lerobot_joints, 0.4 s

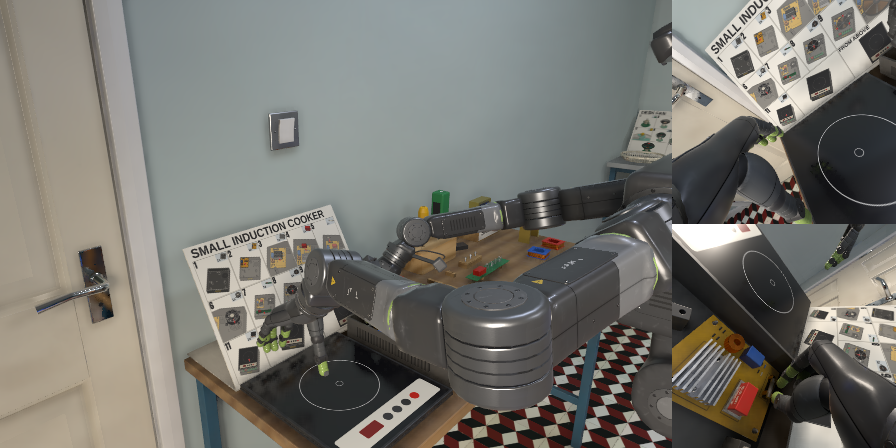R joints 74 -6 -85 47 88 -45 -48, 561 169 48, 25 1 -97, 1 100 1, 0, tips 15 36 124, 16 58 126, 6 43 74, -10 40 66, -22 39 60. L joints 54 87 -60 104 72 -47 24, 453 471 134, 0 0 -100, -100 -1 0, 96, tips 15 12 123, 21 -106 124, 4 -106 125, -13 -107 122, -28 -104 102. Torso joints 285. Base. Camera -135 940 627, 69 -65 -32, -69 -72 -2
{"right_j1.pos": 74.3, "right_j2.pos": -6.0, "right_j3.pos": -84.6, "right_j4.pos": 47.3, "right_j5.pos": 87.6, "right_j6.pos": -45.4, "right_j7.pos": -47.9, "right_grip.pos": 0, "right_thumb_x.pos": 15.3, "right_thumb_y.pos": 36.3, "right_thumb_z.pos": 124.1, "right_index_x.pos": 16.1, "right_index_y.pos": 58.4, "right_index_z.pos": 125.5, "right_middle_x.pos": 6.5, "right_middle_y.pos": 43.4, "right_middle_z.pos": 74.2, "right_ring_x.pos": -10.0, "right_ring_y.pos": 40.4, "right_ring_z.pos": 66.0, "right_little_x.pos": -21.5, "right_little_y.pos": 39.4, "right_little_z.pos": 59.5, "left_j1.pos": 53.8, "left_j2.pos": 87.5, "left_j3.pos": -59.6, "left_j4.pos": 104.5, "left_j5.pos": 72.0, "left_j6.pos": -47.1, "left_j7.pos": 23.7, "left_grip.pos": 100, "left_thumb_x.pos": 15.1, "left_thumb_y.pos": 12.0, "left_thumb_z.pos": 123.1, "left_index_x.pos": 21.1, "left_index_y.pos": -105.7, "left_index_z.pos": 124.2, "left_middle_x.pos": 4.0, "left_middle_y.pos": -106.2, "left_middle_z.pos": 125.3, "left_ring_x.pos": -12.5, "left_ring_y.pos": -106.9, "left_ring_z.pos": 121.5, "left_little_x.pos": -28.1, "left_little_y.pos": -104.4, "left_little_z.pos": 102.2, "t1.pos": 285.1, "forward.pos": 0.0, "left.pos": 0.0, "turn_left.pos": 0.0}

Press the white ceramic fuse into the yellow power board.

{"right_j1.pos": 73.5, "right_j2.pos": -9.2, "right_j3.pos": -84.1, "right_j4.pos": 43.1, "right_j5.pos": 87.5, "right_j6.pos": -45.0, "right_j7.pos": -49.5, "right_grip.pos": 1, "right_thumb_x.pos": 15.3, "right_thumb_y.pos": 36.3, "right_thumb_z.pos": 124.1, "right_index_x.pos": 16.1, "right_index_y.pos": 58.0, "right_index_z.pos": 125.5, "right_middle_x.pos": 6.4, "right_middle_y.pos": 43.4, "right_middle_z.pos": 73.9, "right_ring_x.pos": -10.0, "right_ring_y.pos": 40.5, "right_ring_z.pos": 65.8, "right_little_x.pos": -21.5, "right_little_y.pos": 39.6, "right_little_z.pos": 59.8, "left_j1.pos": 53.8, "left_j2.pos": 87.4, "left_j3.pos": -59.5, "left_j4.pos": 104.5, "left_j5.pos": 71.9, "left_j6.pos": -47.2, "left_j7.pos": 23.7, "left_grip.pos": 100, "left_thumb_x.pos": 15.0, "left_thumb_y.pos": 12.0, "left_thumb_z.pos": 123.1, "left_index_x.pos": 21.1, "left_index_y.pos": -105.7, "left_index_z.pos": 124.2, "left_middle_x.pos": 4.0, "left_middle_y.pos": -106.2, "left_middle_z.pos": 125.3, "left_ring_x.pos": -12.6, "left_ring_y.pos": -106.9, "left_ring_z.pos": 121.5, "left_little_x.pos": -28.2, "left_little_y.pos": -104.4, "left_little_z.pos": 102.2, "t1.pos": 285.1, "forward.pos": 0.0, "left.pos": -0.1, "turn_left.pos": 0.0}
